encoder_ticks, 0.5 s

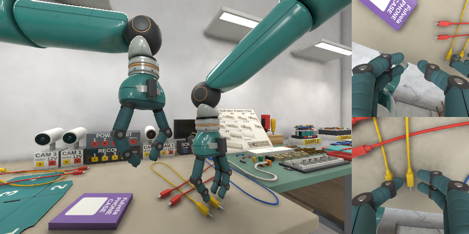R joints 129 32 -122 88 124 -57 114, 486 -42 878, -4 -6 -100, 62 -79 2, 21, tips 0 -20 146, 12 19 147, -12 19 147. L joints 111 59 -78 112 108 -86 -149, 406 97 989, -9 -3 -100, 68 -73 -4, 21, tips 0 20 146, 12 -18 147, -12 -18 147. Torso joints 446. Base. Head 7 0. Camera 194 11 1060, 99 12 0, 12 -99 0
3519,2416,662,3050,3459,1403,3342,21,0,-20,146,12,19,147,-12,19,147,3309,2714,1164,3326,3276,1067,349,21,0,20,146,12,-18,147,-12,-18,147,446,0,0,2048,2126,2049

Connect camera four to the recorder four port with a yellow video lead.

3504,2407,659,3045,3449,1415,3346,21,0,-20,146,12,18,147,-12,18,147,3309,2714,1164,3326,3276,1067,349,21,0,20,146,12,-18,147,-12,-18,147,446,0,0,2048,2126,2049
